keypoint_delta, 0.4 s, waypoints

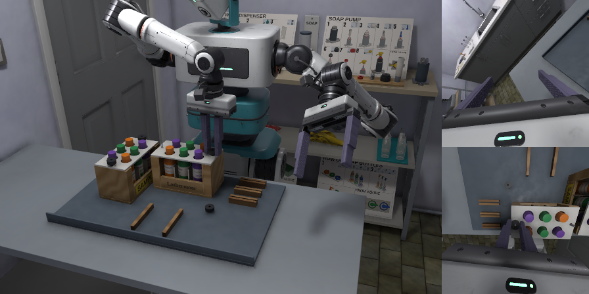R -36 561 1103, 0 100 0, -89 0 45, 23. L 216 487 862, -26 57 -78, -61 53 59, 128. Base. Camera 1541, -1 45 89, 100 2 0

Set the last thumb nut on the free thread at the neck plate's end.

R500499501513501492487501507 L501500500497498501497500499 B500500500
